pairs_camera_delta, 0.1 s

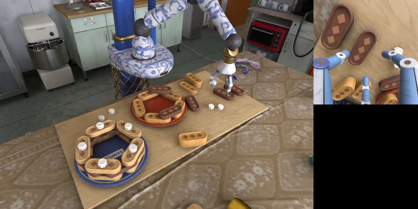R 363 -103 1130, -1 78 62, -72 43 -55, 86, tips 0 -51 147, 44 25 147, -44 25 146. Base. Camera 706, -1 -78 -62

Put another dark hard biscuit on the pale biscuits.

position x=+11 y=+16 z=+12 rotation rx=+0.0 ry=+1.1 rz=+0.4 grip=+1 thumb thumb_x=+0 thumb_y=+0 thumb_z=+0 index index_x=+0 index_y=+0 index_z=+0 middle middle_x=+0 middle_y=+0 middle_z=+0 | base forward=+0 left=+0 turn_left=+0.0
